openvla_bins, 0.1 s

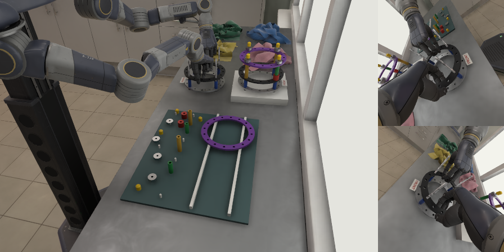R 44 -195 1178, 8 79 61, 37 -59 71, 16, tips 15 32 125, 24 62 125, 6 63 125, -10 43 56, -22 42 51. L 72 -293 1301, 8 79 61, -3 -61 79, 16, tips 15 -33 124, 23 -63 125, 7 -65 125, -10 -42 56, -22 -42 51. Base. Camera 641, -4 -79 -62

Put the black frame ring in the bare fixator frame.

128 129 129 128 128 128 2 128 128 128 128 128 128 128 128 128 128 128 128 128 128 128 128 128 129 128 128 128 3 128 128 128 128 128 128 128 128 128 128 128 128 128 128 128 128 128 128
